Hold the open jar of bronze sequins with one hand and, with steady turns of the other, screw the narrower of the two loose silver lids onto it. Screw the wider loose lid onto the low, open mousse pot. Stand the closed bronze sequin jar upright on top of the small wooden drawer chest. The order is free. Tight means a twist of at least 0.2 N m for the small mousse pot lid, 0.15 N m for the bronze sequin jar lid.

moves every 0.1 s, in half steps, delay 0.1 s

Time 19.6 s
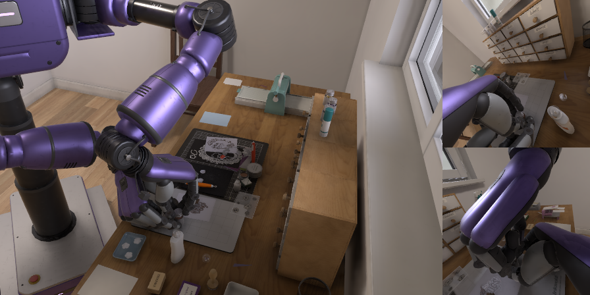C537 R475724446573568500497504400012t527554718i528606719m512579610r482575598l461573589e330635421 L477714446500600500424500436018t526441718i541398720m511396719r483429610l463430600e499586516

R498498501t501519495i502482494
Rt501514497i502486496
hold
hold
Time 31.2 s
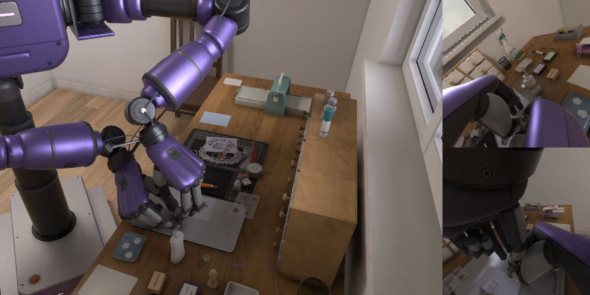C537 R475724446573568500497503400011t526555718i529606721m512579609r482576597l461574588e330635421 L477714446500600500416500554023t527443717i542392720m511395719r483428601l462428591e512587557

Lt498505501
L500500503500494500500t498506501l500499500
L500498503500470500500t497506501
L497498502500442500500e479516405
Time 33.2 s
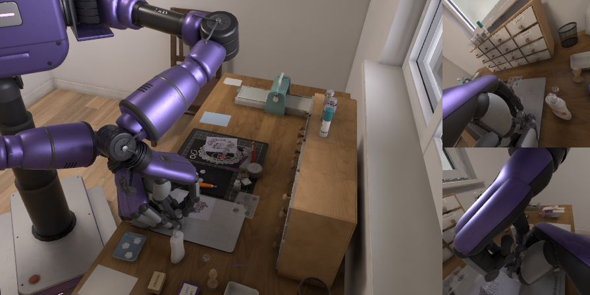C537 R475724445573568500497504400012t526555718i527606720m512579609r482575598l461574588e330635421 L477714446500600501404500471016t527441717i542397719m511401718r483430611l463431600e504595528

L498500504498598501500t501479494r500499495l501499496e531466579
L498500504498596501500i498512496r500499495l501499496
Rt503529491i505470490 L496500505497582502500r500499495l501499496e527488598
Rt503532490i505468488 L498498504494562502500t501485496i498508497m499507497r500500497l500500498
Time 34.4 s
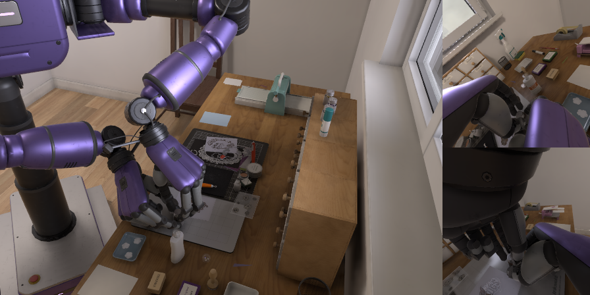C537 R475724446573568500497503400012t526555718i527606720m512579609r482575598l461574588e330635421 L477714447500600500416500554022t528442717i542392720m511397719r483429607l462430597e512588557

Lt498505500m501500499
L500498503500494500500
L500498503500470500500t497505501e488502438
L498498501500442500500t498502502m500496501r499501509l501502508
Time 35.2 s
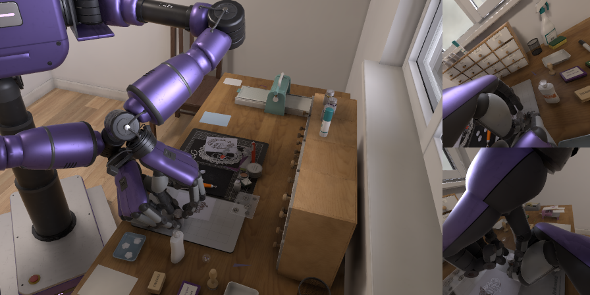C537 R475724446573568500497503400011t526555718i527606720m512579609r482575598l461574588e330635420 L477714447499600498401499487023t526443717i541395719m511394719r483429613l463431602e508592538

L496498498504418499500e461538417
Rt503529491i505471490 L496500501504438499500t500496500i501505500m500504500
Rt503531490i505469489 L498500501504468499500t500495500l501500500
Rt503532490i505468489 L500502500t500501500i500506500m500505500
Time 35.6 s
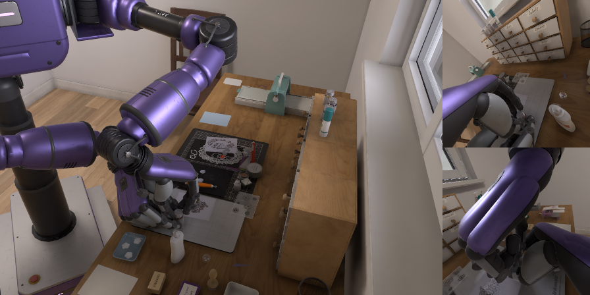C537 R475724446573568500497504400012t526555718i527606720m512579609r482575598l461574588e330635420 L476714446500600500424500435022t526443718i542395720m511395719r483430616l462432604e502599523

Lt500501500i499500500m500505501
Ri506468488 Lm500505500
Lm500506500
L498500501498506501500t501497499i500502499m500502499
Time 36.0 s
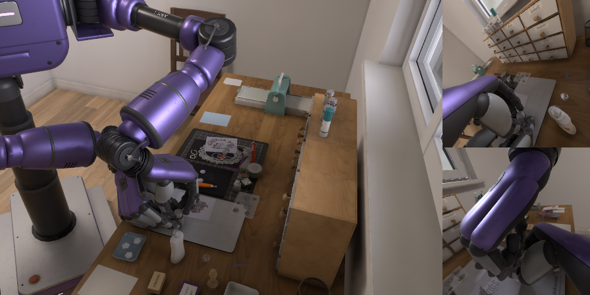C537 R475724446573568500497503400011t525555718i528606720m512579609r482575598l461574588e330635421 L477714446500600501424501435021t525445718i541396720m511400720r483430616l463432604e501600522

L498500501498528501500t501488497i500506498m499505497r500499497l500499498e499494498
L498500501500552500500t502480495i499509498m499508496r500500495l501499495
L498498504499572498500t502476493i498511496m499510495r500500495e515476528
Rt504529491i504470489 L498498504497584500500t501478493i498512496r500500495l501499496
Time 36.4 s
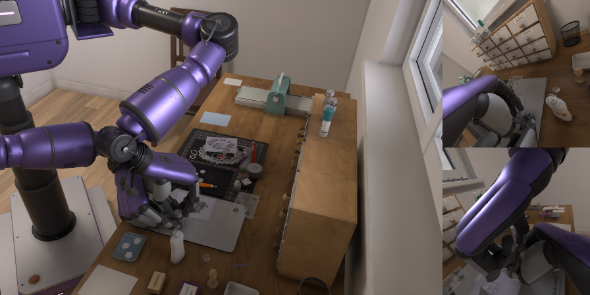C537 R475724445573568500497504400011t526555718i529606720m512579609r482575598l461574588e330635421 L477715446500600501406500467015t527441717i542397720m511402719r483430611l463431600e504596527

Rt503532490i504468488 L498498504497588500500i498513496m500510496r500499495l501499496e529476570
Rt503532490 L498498504498586501500r500499495l501499496e529476580
L498498504498574501500t498479494r500499495l501499496
L498498504496556501500t495480494i496515495m500507497r500499495l500499496e518488563
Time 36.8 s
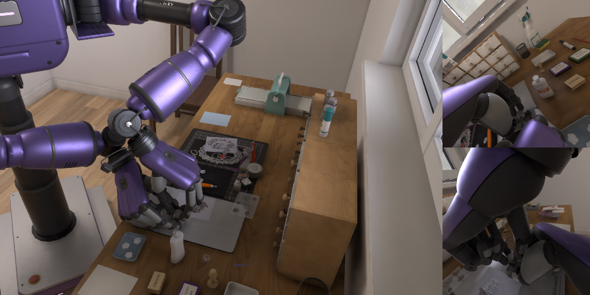C537 R475724445573568499496503400012t528555718i527606720m512579609r482575598l461574588e330635421 L477714447501600502405500530014t530440717i543395720m511405718r483429605l463429595e509590545

L500498503496530501500m500505498r499499495l500499496
hold
Lm500503499r499498497l500499497
L497500502498500501500
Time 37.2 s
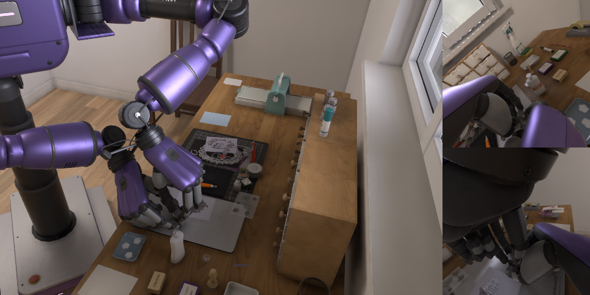C537 R475724445573568499496503400012t528555718i527606720m512579609r482575598l461574588e330635421 L477714447501600501409500542013t529440717i542395720m511406717r483428600l462428591e511588551

Rt500532490
Li497517494r500497499l500499500
Rt499529491i505471490 L498500501500498500500t496482494i498514495m500502499
Rt498525493i504475492 L498500501500486500500t495485495i498513496m500501500
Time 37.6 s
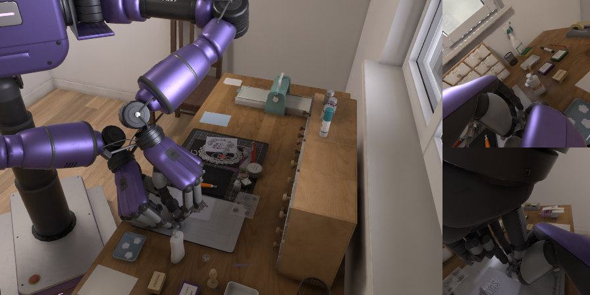C537 R475724445573568499496503400012t528554718i527606720m512579609r482575598l461574588e330635421 L477714447500600500409500541013t528440717i542395720m511406718r483425598l461427589e511588551

Rt499516496i503484495 L497500500500474500500t495488496i498512496m500499500l501500500
Rt500505499i501495499 L497500500500472500500t496490497i498511497m500499501
Rt501499500i500501500l500500501 L497500500502476499500t498491498i498510497
Rt500498500i499502500l500500501 L498500501502482499500t500492498
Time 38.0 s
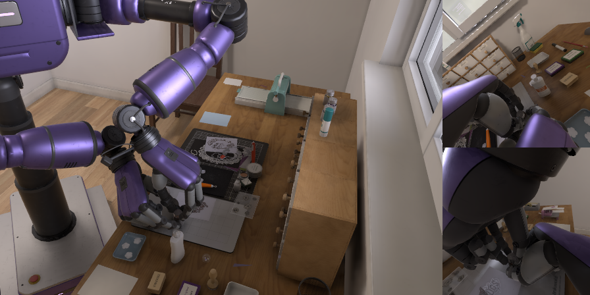C537 R475724446573568500496504400014t528553719i527607721m512579609r482575598l460574589e330635421 L477714447500600500403500522014t524440717i543395720m510403719r483424598l461426589e509591544

Rt500497500i499502500l501500500 L498498501502490499500t501493498
Rt500496499i499504499m500500501r500500501l501500500 L500496500500496500500e493496476
Rt499490499i499513498m499501506r500500506l501499502 L500492500m501500500e495494482
R494494502t499487499i500520498m499497511r500499507l501497505 L500484500t501494499i498508498
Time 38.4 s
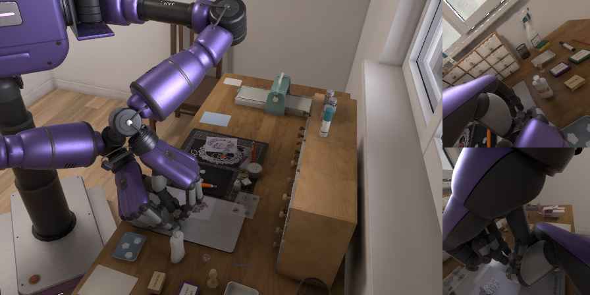C537 R475724446573568500497504400020t528549718i526612720m512579610r483575599l461574589e330635421 L477714447500600500402500517015t523441717i542396720m510403719r483424598l461426589e509591542

R487488502t499491500i500513500m499497514r500496512l502496510 L500476503t502495499i498507498m500499500r499500499
R480480502i500504500m500499507l501498505 L500470503t502495499
R474474501i500498500m500500504r500499504l502497506 L498464501
R466468500m500500504r500500504l502498505e477494467 L498454501500502500500
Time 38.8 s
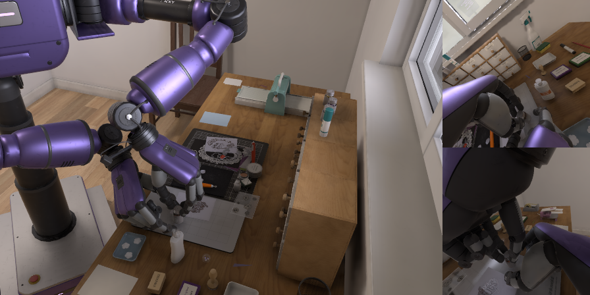C537 R471721446573568500497503400037t527538718i526627719m511577624r483571611l462569598e328633417 L477708447500600500402500517016t524441717i542396720m511402719r482425598l461426589e509588544

R455464495m500499506e468494459 L498442501
R443464489m500500504r500499503l500500503e460492450 L500432503503504500500t502495499
R436464482m500500502l500501502e453486443 L503422500502506499500t502494499i498508498e499464506
R427464473r500499501e444484437 L512418499500506500500t502493498i498508497m500501499e499462513
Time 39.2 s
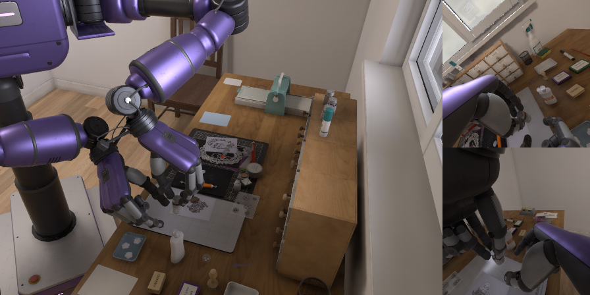C537 R461714443573568500496503400037t527538718i526626719m511576629r483571615l463567603e323631410 L477696447500600500402500520016t524442718i542397720m511402719r482425598l461426589e510583547

R420466466m500500501 L522416497501506502500t502491498
R416466461 L538418495501506502500i499508497
R414468458 L552424490500506500500
R414468458e432454435 L565430488500504500500t503491498e502478528
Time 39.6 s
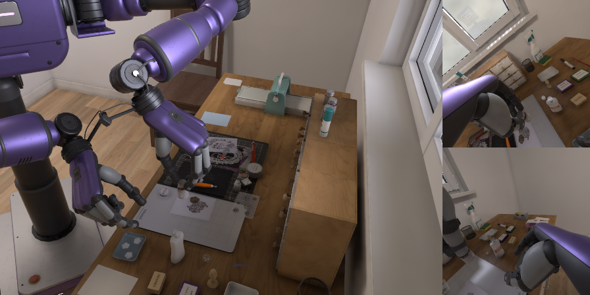C537 R443706435573568500497504400037t527538718i526626719m511576630r483570616l463568604e311626395 L483678445500600500403500525016t524442718i542397720m511402718r482425598l461426589e511575556

R411468457e430448439 L575434489500504500500e498480526
R411468457 L580434488499506498500e500484524
R411468457 L580434488498506497500
R411468457 L578434486496504498500
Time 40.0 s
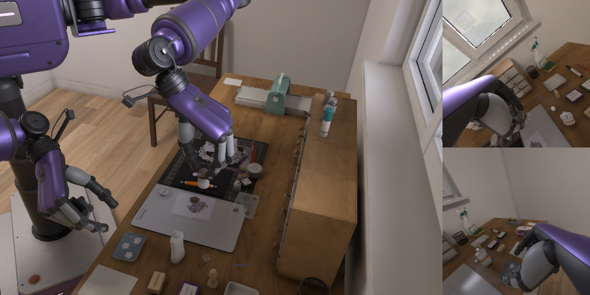C537 R424699424574568500497504400037t527538718i526626719m511576630r483570616l463568604e296617382 L500664443499600502404498530016t524442718i542397720m511402718r482425598l461426589e511570567

R414468458 L580434488496504498500
R420472463 L580436488498504497500
R431474468e427466469 L581434487497504495500e498488494
R446480475e442466477 L580436488497506495500e497486492
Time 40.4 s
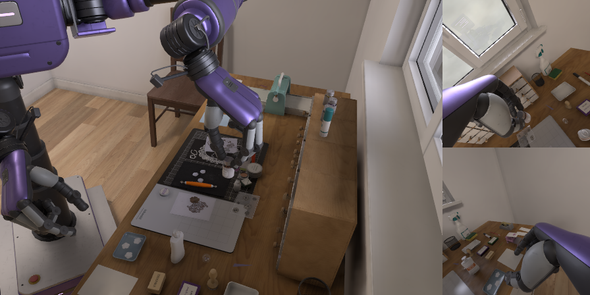C537 R406692415573568500497504400037t527538718i526626719m511576630r483570616l463568604e278610371 L518650440498600502406497534016t524442718i542397720m511402718r482425598l461426589e511569574

R459484483e454472483 L580440488e496488488
R477492492 L584448487495504496500e498492480
L587458485495504496500
L591470487497504495500
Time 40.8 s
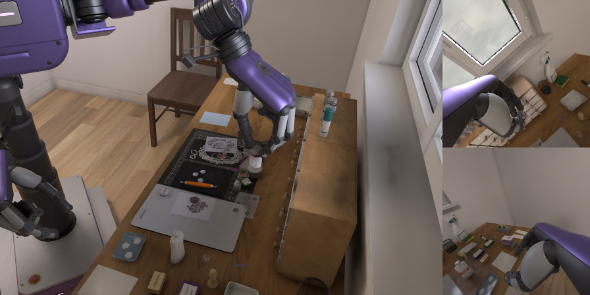C537 R399690411573568500497504400037t527538718i526626719m511576630r483570616l463568604e269604368 L536638437498600502408497538016t524442718i542397720m511402718r482425598l461426589e510566576

L595482485
L596494484495502493500e498502460
L596504484494502495500t504491498m500500501e499504457
L595510485495502493500
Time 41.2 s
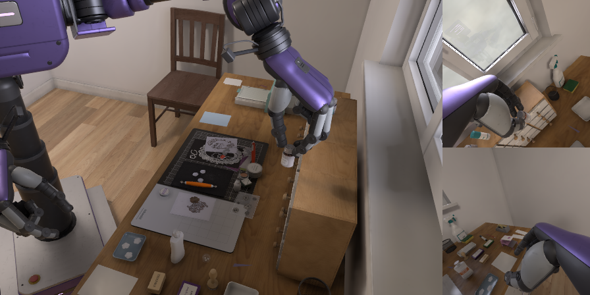C537 R399690411573568500497503400037t527538718i526626719m511576630r483570616l463568604e270604368 L557635434497600502409496542016t524442718i542397720m511402718r482425598l461426589e510565573

R500498503 L588510487
L572514488494500492500
L555518491494500492500
L537522496
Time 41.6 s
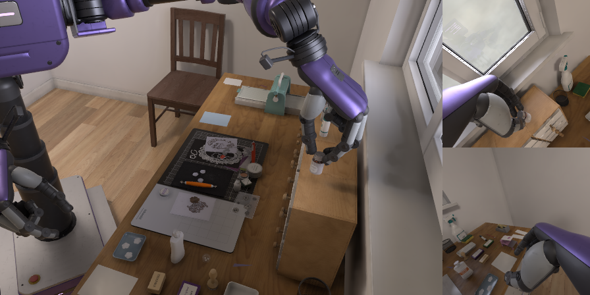C537 R399690411573568500497503400037t527538718i526626719m511576630r483570616l463568604e270604368 L576637431496600502410496544016t525442718i542397720m511402719r482425598l461426589e510567567

L523522498
L512520499
L503514500
L498508501498500497500
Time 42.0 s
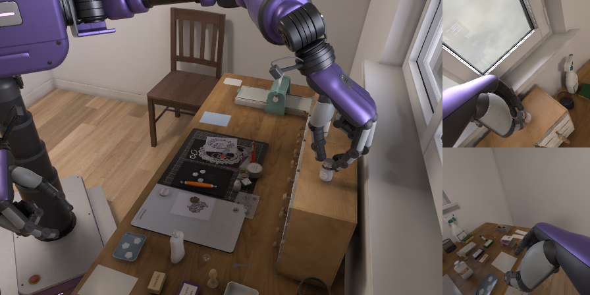C537 R399690411573568500497504400037t527538718i526626719m511576630r483570616l463568604e270604368 L581642431499600501410498543016t525442718i542397720m511402719r482425598l461426589e511570566

L497504502t503493498i498506498e496500466
hold
hold
Li499507498r500500501
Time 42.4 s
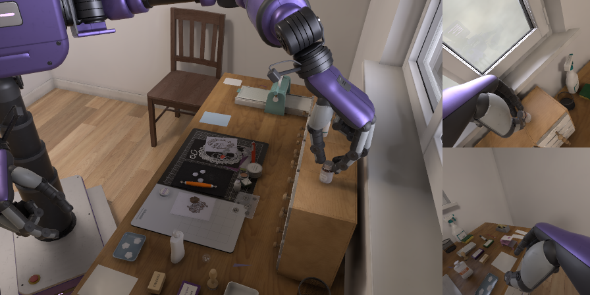C537 R399690411573568500497504400037t527538718i526626719m511576630r483570616l463568604e270604368 L581643431500600500410500543017t526442718i541396720m511402719r482425598l461426589e511569567

hold
hold
hold
L498502504
L498504504
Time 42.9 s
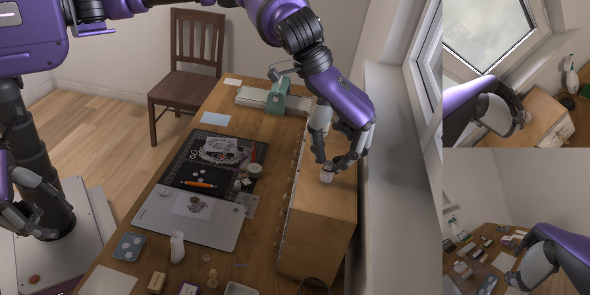C537 R399690411573568500497504400037t527538718i526626719m511576630r483570616l463568604e270604368 L581643431500600500410500543017t526442718i542396720m511402719r482425599l461427589e511569567

L500506503t501494499
L500506503
L497508502
L498510504t501492498i498508498r500500499
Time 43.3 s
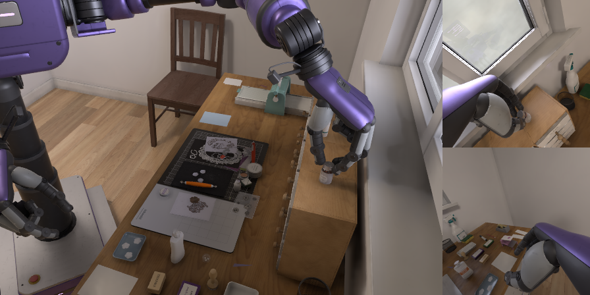C537 R399690411573568500497504400037t527538718i526626719m511576630r483570616l463568604e270604368 L581644431499600500410500543017t526442718i542396720m511402719r482425599l461427589e511570567

R498498501 L500498503m500501499
Lt501491498
hold
L498498504
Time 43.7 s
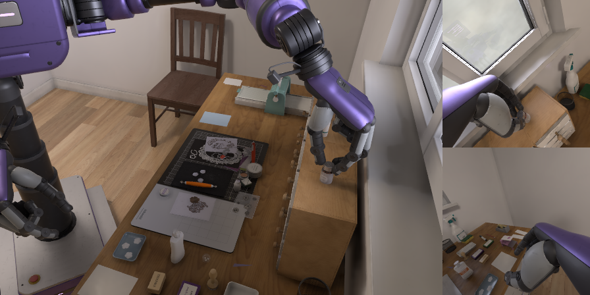C537 R399690411573568500497504400037t527538718i526626719m511576630r483570616l463568604e270604368 L581644430499600500410499543016t525442718i541396720m511402719r482425598l461427589e511570566

hold
hold
L498496504t501494499i499506498
Lt500498500i500502500m500501500
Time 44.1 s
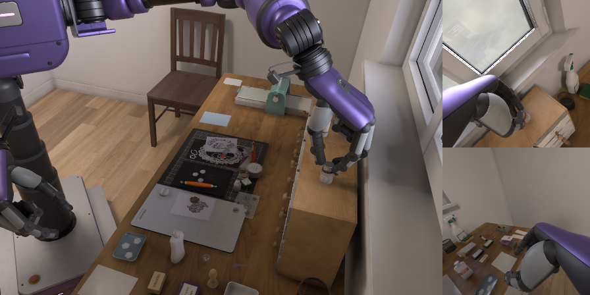C537 R399690411573568500497504400037t527538718i526626719m511576630r483570616l463568604e270604368 L581644430500600500410500543016t525442718i541396720m511402719r482425598l461427589e511570567

L498496504t500501500i500499500m500499500l500500501
Lt500502500i500498500m500497500l500500501
L500496503t500503500i500496500m500496500l501500500
L500494503t500504500i500495500m500494500r500500501l501500500
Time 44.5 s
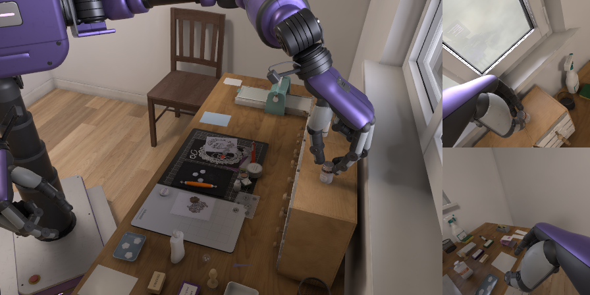C537 R399690411573568500497504400037t527538718i526626719m511576630r483570616l463568604e270604368 L581644431500600500410500543020t525444718i542395720m511401719r482425598l461427590e511570567

L497488502t501503499i500495499m500491500r500503508l500500504
L497482502t501501499i500498499r500502506l501504508
L497474502t501499500r500503511l502504510
L500466503r500502508
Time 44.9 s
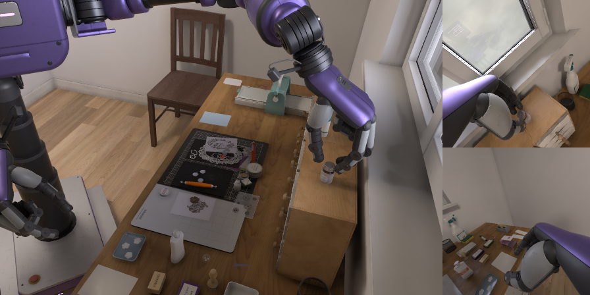C537 R399690411573568500497504400037t527538718i526626719m511576630r483570616l463568604e270604368 L581642431500600500410500543030t526447717i542389719m511392719r483428605l461428594e511569567

L500462503m500499500r500501508
L498466504i500501500l501500503
L497480502r500500503
Ll501501502
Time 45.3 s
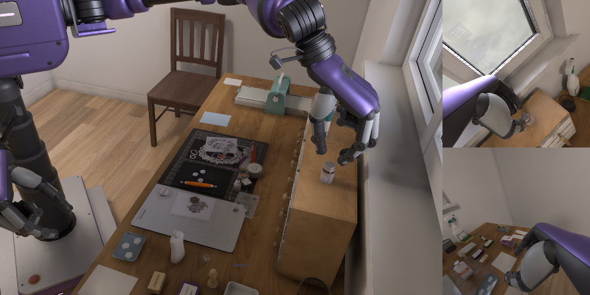C537 R399690411573568500497504400037t527538718i526626719m511576630r483570616l463568604e270604368 L581635431499600500410500543030t526446718i542390719m511390719r483429614l462431602e510568566

L498498501l501501502
hold
R500498503
hold
